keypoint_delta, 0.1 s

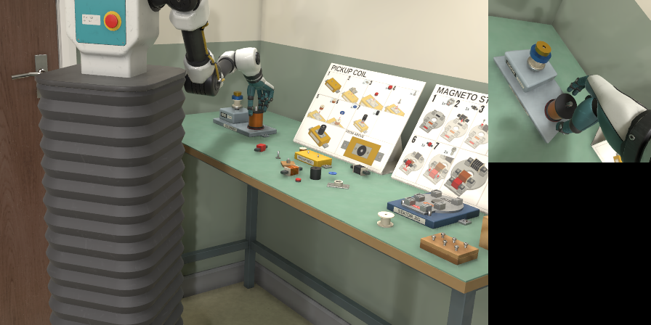R 62 485 2262, 1 100 1, 49 -2 87, 73, tips 15 2 125, 24 90 126, 6 90 126, -10 41 63, -22 40 56. Base. Camera 569, 1 29 96, 100 -3 0

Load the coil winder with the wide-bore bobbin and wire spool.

R500467490502500504497500496t500500500i500500500m500500499r500500502l501499503 B500500500
